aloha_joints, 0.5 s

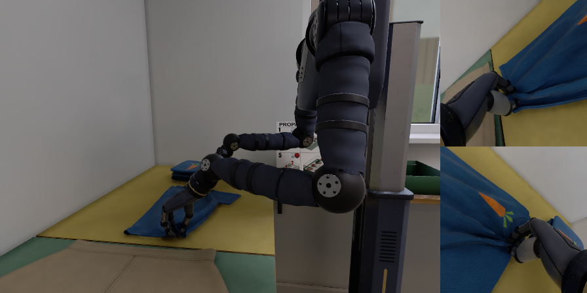R joints -1 20 -23 102 2 -59 29, 471 -190 815, 0 1 -100, 100 1 0, 0, tips 17 38 123, 24 53 125, 5 54 124, -13 51 122, -28 52 109. L joints 0 22 -29 102 -3 -59 38, 466 168 815, 3 -1 -100, -100 -1 -3, 0, tips 16 -41 123, 20 -56 124, 4 -57 124, -12 -53 121, -27 -55 109. Torso joints 826. Base. Camera 203 848 1183, 19 -97 -17, -98 -19 -2
[0.004, 0.380, -0.507, 1.789, -0.061, -1.035, 0.669, 0.00, 0.016, -0.041, 0.123, 0.020, -0.056, 0.124, 0.004, -0.057, 0.124, -0.012, -0.053, 0.121, -0.027, -0.055, 0.109, -0.014, 0.356, -0.396, 1.774, 0.032, -1.034, 0.508, 0.00, 0.017, 0.038, 0.123, 0.024, 0.053, 0.125, 0.005, 0.054, 0.124, -0.013, 0.051, 0.122, -0.028, 0.052, 0.109, 0.826, 0.000, 0.000, 0.000]

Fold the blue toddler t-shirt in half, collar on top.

[0.008, 0.378, -0.508, 1.774, -0.060, -1.030, 0.667, 0.00, 0.019, -0.068, 0.109, 0.020, -0.040, 0.118, 0.005, -0.048, 0.121, -0.013, -0.052, 0.121, -0.027, -0.054, 0.109, -0.009, 0.354, -0.399, 1.759, 0.031, -1.029, 0.506, 0.00, 0.019, 0.068, 0.108, 0.020, 0.037, 0.118, 0.005, 0.045, 0.121, -0.013, 0.049, 0.122, -0.028, 0.051, 0.109, 0.826, 0.000, 0.000, 0.000]
